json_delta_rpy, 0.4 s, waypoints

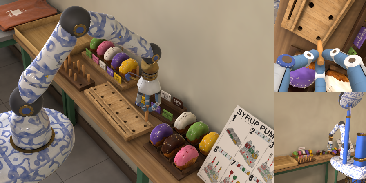R 494 -122 121, 0 1 -100, 100 -6 0, 7, tips 0 -11 146, 10 6 147, -11 6 147. Base. Camera -319 -1092 1170, 49 62 -61, 80 -60 3

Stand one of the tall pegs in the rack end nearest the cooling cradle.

{"arm": {"position": {"x": 0.2, "y": -1.0, "z": -6.2}, "rotation": {"roll": -0.3, "pitch": -0.2, "yaw": 0.0}, "grip": 0.00, "thumb": {"thumb_x": 0.0, "thumb_y": 5.6, "thumb_z": -2.8}, "index": {"index_x": -7.8, "index_y": -3.9, "index_z": -4.0}, "middle": {"middle_x": 7.7, "middle_y": -3.8, "middle_z": -3.9}}, "base": {"forward": 0.1, "left": 0.0, "turn_left": 0.0}}
